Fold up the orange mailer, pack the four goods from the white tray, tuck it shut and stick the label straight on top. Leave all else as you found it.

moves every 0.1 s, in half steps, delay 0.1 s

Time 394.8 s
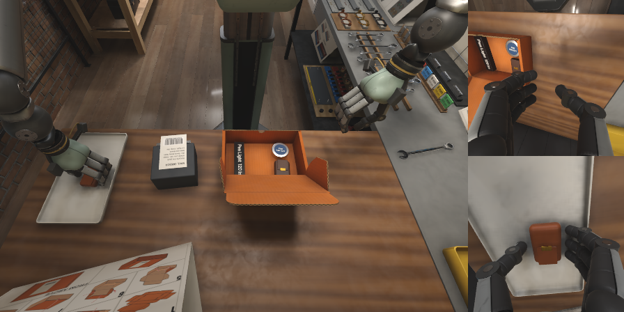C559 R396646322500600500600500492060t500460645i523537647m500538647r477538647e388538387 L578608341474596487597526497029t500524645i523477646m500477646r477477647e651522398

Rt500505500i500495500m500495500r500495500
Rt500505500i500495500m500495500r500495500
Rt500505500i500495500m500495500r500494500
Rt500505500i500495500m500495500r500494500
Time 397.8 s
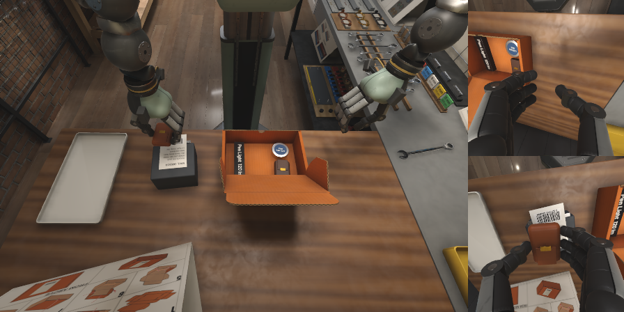C559 R455613337500600500600500497043t500469645i523529646m500529647r477529647e402516375 L578608341474596487597526497029t500524645i523477646m500477646r477477647e651522398

R639502521e603490432
R636502515501498497500e613496438
R636504505e622502445
R635508494e624510453
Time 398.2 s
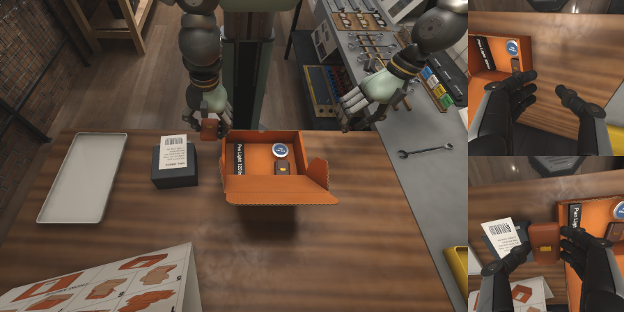C559 R485614341499600500600501499043t500469645i523529646m500529647r477529647e425512360 L578608341474596487597526497029t500524645i523477646m500477646r477477647e651522398

R631518478e628518462
R617530467
R575546457
R529558458
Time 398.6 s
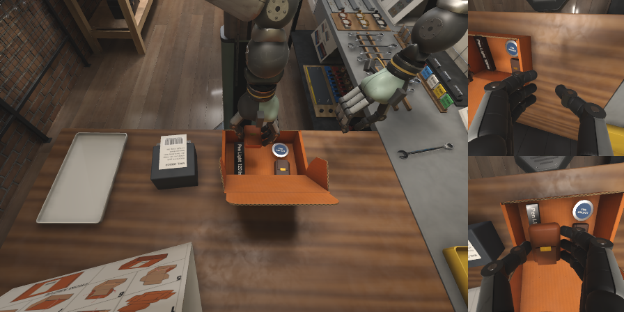C559 R515617338499600500600501499043t500469645i523529646m500529647r477529647e452516352 L579608341474596487597526497029t500524645i523477646m500477646r477477647e651522398

R501566473
R491568491
R496568500
R496562502
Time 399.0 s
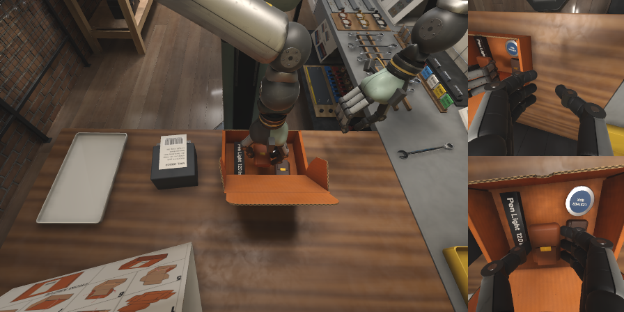C559 R522632331500600501600500499043t500469645i523529646m500529647r477529647e459526350 L578608341474596487597526497029t500524645i523477646m500477646r477477647e651522398

R498550501
R496540502
R498526501
R497516503
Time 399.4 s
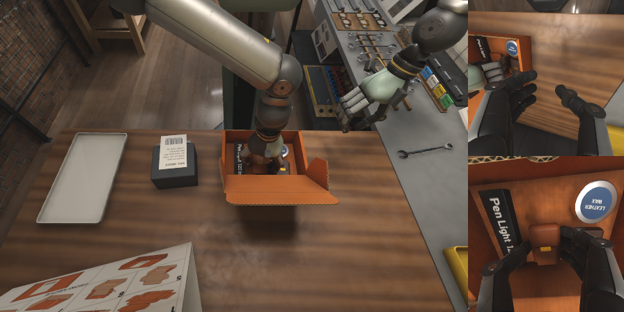C559 R522644331500600500600500499043t500469645i523529646m500529647r477529647e461534349 L579608341474596487597526497029t500524645i523477646m500477646r477477647e651522398

hold
hold
hold
Rt500510498i500494499m500494499r500494499
Rt500503500i500498500m500498500r500498500
